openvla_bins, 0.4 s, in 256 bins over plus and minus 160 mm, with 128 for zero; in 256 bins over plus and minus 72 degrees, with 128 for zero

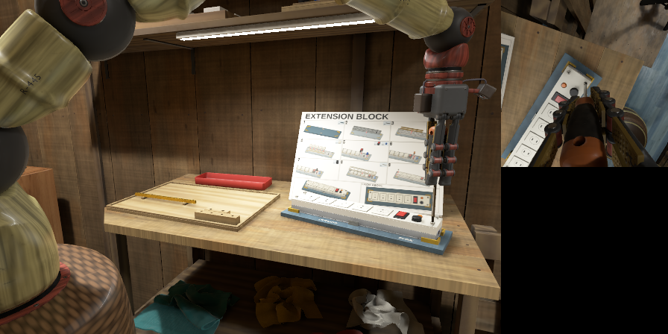R 377 15 695, 2 98 22, -3 22 -98, 26. Base. Camera 1130, -2 -98 -21

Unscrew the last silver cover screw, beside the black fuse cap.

129 121 127 128 147 132 0 128 128 128
